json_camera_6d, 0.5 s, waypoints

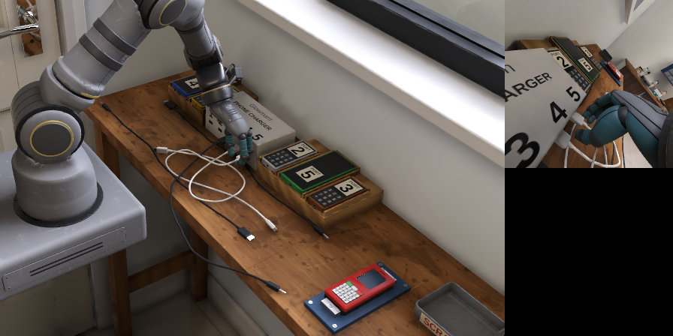R -32 -25 1449, -5 80 60, 59 51 -63, 21, tips 12 23 104, 17 56 105, 4 56 105. Base. Camera 1689, 5 -80 -60
{"arm": {"position": [-0.032, -0.025, 1.449], "rotation": [0.807, -0.319, 0.497, 0.588, 0.506, -0.631], "gripper": 0.021, "thumb": [0.012, 0.023, 0.104], "index": [0.017, 0.056, 0.105], "middle": [0.004, 0.056, 0.105]}, "base": [0.000, 0.000, 0.000]}

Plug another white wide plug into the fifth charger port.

{"arm": {"position": [-0.036, -0.022, 1.448], "rotation": [0.891, -0.232, 0.390, 0.452, 0.526, -0.720], "gripper": 0.020, "thumb": [0.012, 0.023, 0.104], "index": [0.018, 0.055, 0.105], "middle": [0.004, 0.056, 0.105]}, "base": [0.000, 0.000, 0.000]}
